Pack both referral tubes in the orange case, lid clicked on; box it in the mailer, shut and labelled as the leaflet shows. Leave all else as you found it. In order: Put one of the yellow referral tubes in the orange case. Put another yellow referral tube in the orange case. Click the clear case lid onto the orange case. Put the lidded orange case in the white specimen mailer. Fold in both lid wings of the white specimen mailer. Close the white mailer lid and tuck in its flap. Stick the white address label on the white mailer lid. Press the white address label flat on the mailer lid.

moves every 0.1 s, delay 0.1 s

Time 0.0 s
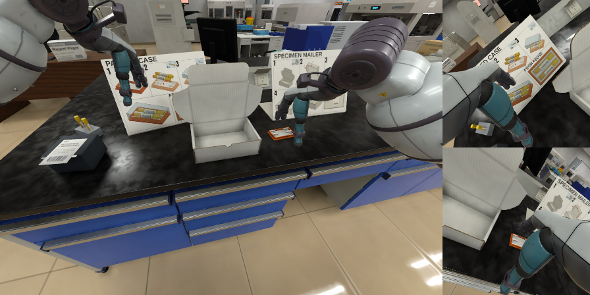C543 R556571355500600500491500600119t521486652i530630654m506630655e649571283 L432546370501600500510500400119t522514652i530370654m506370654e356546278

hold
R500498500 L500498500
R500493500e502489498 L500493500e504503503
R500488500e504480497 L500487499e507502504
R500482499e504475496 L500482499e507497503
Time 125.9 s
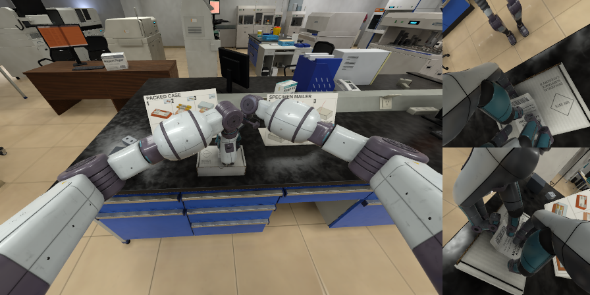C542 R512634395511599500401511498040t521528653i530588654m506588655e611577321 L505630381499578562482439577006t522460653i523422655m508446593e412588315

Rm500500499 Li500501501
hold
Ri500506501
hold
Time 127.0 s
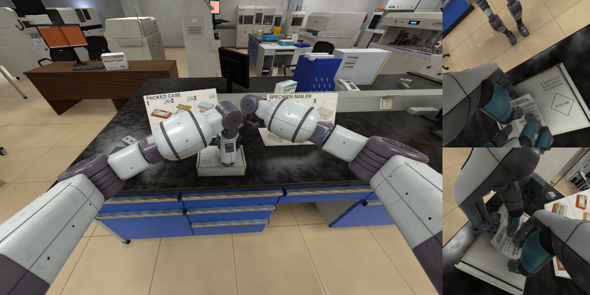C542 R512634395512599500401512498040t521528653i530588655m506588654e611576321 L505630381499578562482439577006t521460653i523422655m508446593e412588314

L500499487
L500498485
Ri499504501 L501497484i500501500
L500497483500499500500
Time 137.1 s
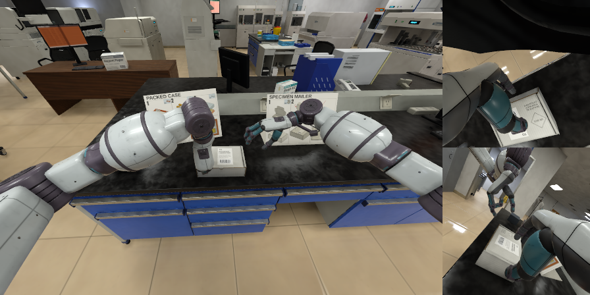C543 R543617385458591499409458499070t521512653i530603655m506603655e642582293 L483614363499571571481430569046t521487653i521397655m508446593e386585302

hold
hold
hold
hold
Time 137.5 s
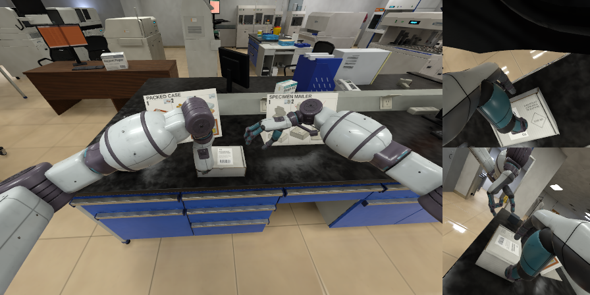C543 R543617385458591499409458499070t521512653i530603655m506603655e642582293 L483614363499571571481430569046t521487653i521397655m508446593e386585302

done
